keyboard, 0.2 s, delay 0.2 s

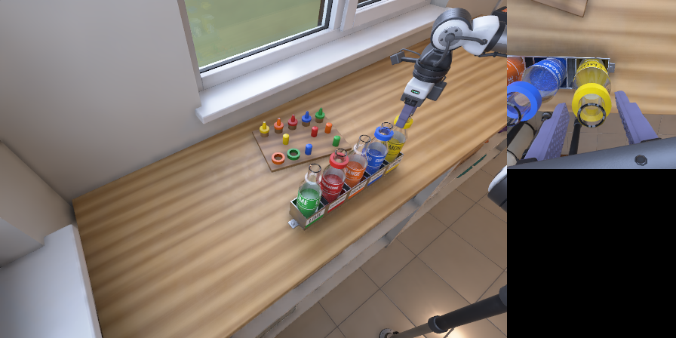R 393 457 562, -1 100 0, 67 0 75, 53. Base. Camera 661, -3 76 65, 100 4 0

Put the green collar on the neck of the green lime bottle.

> a35 r3 w5 q1
